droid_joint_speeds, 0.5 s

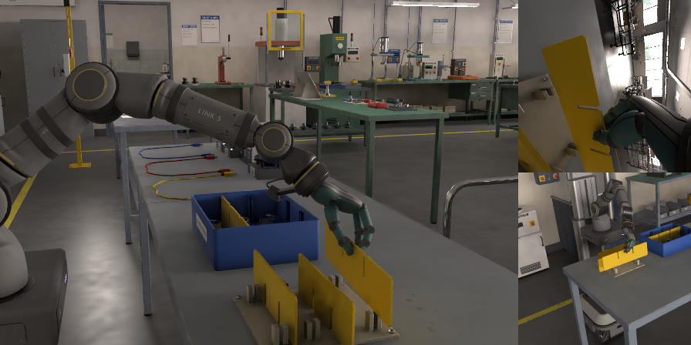R joints -9 44 -34 74 5 23 -22, 647 -195 110, 0 -55 -84, 100 0 0, 0, tips 13 33 104, 18 45 105, 3 45 106. Torso joints 516. Base. Camera 273 -958 416, 27 94 -21, 96 -27 -1

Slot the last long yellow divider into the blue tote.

[-0.48, -0.22, -0.22, 0.05, -0.21, 0.30, 0.33, 1.00, 0.000, 0.000, 0.000, 0.000, 0.000, 0.000, 0.000, 0.000, 0.000, 0.000, 0.000, 0.000, 0.000]
